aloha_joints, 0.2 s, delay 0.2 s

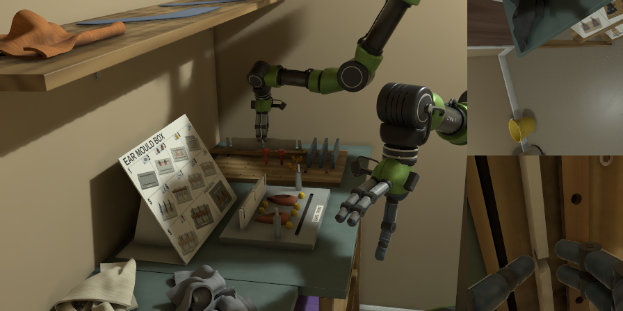R joints 47 22 72 -27 -87 -103, 422 -621 77, 11 17 -98, 55 81 21, 17, tips 0 -17 146, 12 17 147, -12 17 147. L joints 25 29 82 0 -105 0, 683 496 234, 66 30 -69, -63 -29 -72, 126, tips 0 75 145, 12 -74 147, -12 -74 147. Torso joints 718. Base. Camera 1176 1286 690, -30 -90 -31, -94 33 -5
[0.431, 0.507, 1.437, 0.001, -1.833, 0.004, 1.00, 0.000, 0.075, 0.145, 0.012, -0.074, 0.147, -0.012, -0.074, 0.147, 0.824, 0.382, 1.255, -0.477, -1.524, -1.802, 0.13, 0.000, -0.017, 0.146, 0.012, 0.017, 0.147, -0.012, 0.017, 0.147, 0.718, 0.000, 0.000, 0.000]

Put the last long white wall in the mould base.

[0.431, 0.507, 1.437, 0.001, -1.833, 0.004, 1.00, 0.000, 0.075, 0.145, 0.012, -0.074, 0.147, -0.012, -0.074, 0.147, 0.825, 0.384, 1.223, -0.478, -1.497, -1.788, 0.13, 0.000, -0.017, 0.146, 0.012, 0.017, 0.147, -0.012, 0.017, 0.147, 0.718, 0.000, 0.000, 0.000]
